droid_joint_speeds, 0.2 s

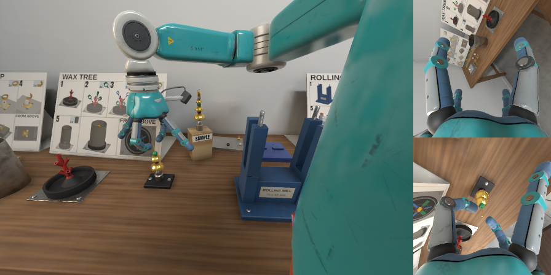R joints 58 57 -57 112 -102 92 134, 419 -241 116, 0 1 -100, -34 94 1, 24, tips 0 -19 112, 94 0 110, 0 18 111, -96 0 109. L joints 20 86 0 144 -99 51 -92, 387 241 323, 62 -54 -57, -78 -49 -38, 126, tips 0 73 123, 73 0 123, 0 -73 123, -73 0 123. Torso joints 443. Base. Head -53 26. Camera 132 -73 287, 55 -71 -44, -79 -61 0

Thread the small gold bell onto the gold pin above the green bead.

[0.27, 0.17, 0.24, 0.06, 0.41, 0.28, -0.01, 0.81, 0.000, 0.000, 0.000, 0.000, 0.000, 0.000, 0.000, 0.000, 0.000, 0.000, 0.000, 0.000, 0.01, 0.00, 0.00, 0.00, 0.00, 0.00, 0.00, 0.00, 0.000, 0.000, 0.000, 0.000, 0.000, 0.000, 0.000, 0.000, 0.000, 0.000, 0.000, 0.000, 0.000, 0.000, 0.000, 0.00, 0.00, 0.00]
